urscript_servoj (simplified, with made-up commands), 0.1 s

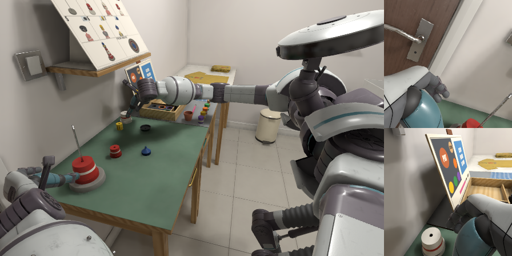R joints 104 42 -64 99 25 -107 136, 900 -297 884, 57 4 -82, 7 -100 0, 75, tips 21 11 153, 30 106 155, 6 106 154. L joints 126 72 -96 102 111 -18 46, 830 281 945, 16 -85 -50, -98 -18 -2, 92, tips 21 -2 153, 30 -114 155, 6 -114 154. Torso joints 285. Base. Camera 358 620 1359, 19 -85 -49, -97 -23 3
right: servoj([1.8206, 0.7361, -1.1238, 1.7285, 0.4401, -1.8591, 2.3771])
right: rq_move(95)
right: set_thumb([0.021, 0.011, 0.153])
right: set_index([0.030, 0.106, 0.155])
right: set_middle([0.006, 0.106, 0.154])
left: servoj([2.1934, 1.2488, -1.6816, 1.7883, 1.9333, -0.3136, 0.7998])
left: rq_move(59)
left: set_thumb([0.021, -0.002, 0.153])
left: set_index([0.030, -0.114, 0.155])
left: set_middle([0.006, -0.114, 0.154])
set_torso([0.285])
set_base([0.000, 0.000, 0.0000])

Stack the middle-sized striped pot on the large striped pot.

right: servoj([1.8193, 0.7365, -1.1213, 1.6934, 0.4304, -1.8685, 2.3999])
right: set_thumb([0.021, 0.010, 0.153])
left: servoj([2.1923, 1.2489, -1.6806, 1.7880, 1.9356, -0.3137, 0.7973])
left: rq_move(60)
left: set_thumb([0.021, -0.003, 0.153])
left: set_index([0.030, -0.113, 0.155])
